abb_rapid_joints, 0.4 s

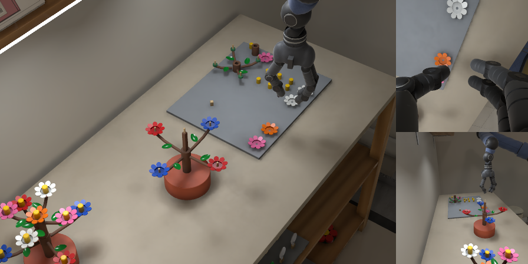R joints 126 43 -121 128 -70 19 -12, 593 -216 152, -4 1 -100, -100 -5 4, 31, tips 0 -31 177, 15 22 178, -15 22 178. Torso joints 551. Base. Camera 307 1153 1390, 27 -65 -71, -93 -36 -3
MoveAbsJ [125.8,43.0,-120.7,128.1,-70.4,18.9,-11.8], vmax, fine, tool0;
g_MoveTo 30.8;
Set_thumb [0.0,-31.3,176.7];
Set_index [15.2,22.4,178.0];
Set_middle [-15.2,21.6,178.0];
Set_torso [551.0];
Set_base [0.0,0.0,0.0];

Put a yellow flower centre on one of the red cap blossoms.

MoveAbsJ [124.2,46.8,-125.4,120.1,-71.5,16.4,-23.0], vmax, fine, tool0;
g_MoveTo 18.6;
Set_thumb [0.0,-21.7,176.7];
Set_index [15.2,19.0,178.1];
Set_middle [-15.2,18.9,178.0];
